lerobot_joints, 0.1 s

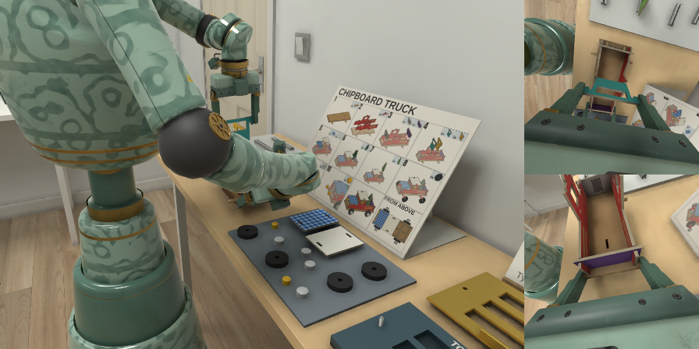R joints 22 34 -56 81 113 -63 107, 328 -86 38, -13 78 -62, 99 16 0, 91. L joints 63 21 -89 117 101 -120 55, 308 48 195, 3 6 -100, 99 16 4, 91. Torso joints 465. Base. Camera 79 -873 450, 28 88 -39, 95 -31 0
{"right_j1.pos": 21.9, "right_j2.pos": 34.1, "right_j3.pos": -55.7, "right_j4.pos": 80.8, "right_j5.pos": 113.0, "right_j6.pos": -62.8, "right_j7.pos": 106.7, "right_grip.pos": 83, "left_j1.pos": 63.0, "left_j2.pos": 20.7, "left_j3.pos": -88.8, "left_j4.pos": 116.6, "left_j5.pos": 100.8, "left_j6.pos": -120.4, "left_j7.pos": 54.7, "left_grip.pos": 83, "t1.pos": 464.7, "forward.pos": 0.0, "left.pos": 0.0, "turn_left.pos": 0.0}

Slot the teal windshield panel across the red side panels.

{"right_j1.pos": 21.7, "right_j2.pos": 34.1, "right_j3.pos": -55.4, "right_j4.pos": 80.6, "right_j5.pos": 113.7, "right_j6.pos": -63.0, "right_j7.pos": 106.1, "right_grip.pos": 74, "left_j1.pos": 62.2, "left_j2.pos": 20.9, "left_j3.pos": -88.9, "left_j4.pos": 116.3, "left_j5.pos": 99.6, "left_j6.pos": -120.0, "left_j7.pos": 54.1, "left_grip.pos": 74, "t1.pos": 464.8, "forward.pos": 0.0, "left.pos": 0.1, "turn_left.pos": 0.0}
